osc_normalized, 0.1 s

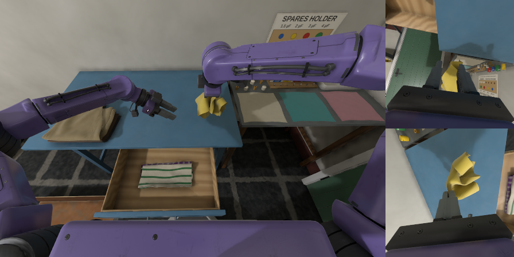R 556 -62 1079, 53 0 -85, -85 0 -53, 2. L 529 87 982, 1 -77 -64, 100 1 0, 35. Base. Head 0 55. Camera 122 0 1444, 57 0 -82, 0 -100 0

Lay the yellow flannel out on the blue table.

[0.007, 0.001, 0.008, -0.001, 0.000, 0.070, 0.96, 0.006, -0.014, 0.000, -0.033, -0.001, -0.001, 0.26, 0.000, 0.000, 0.000, 0.000, 0.000]
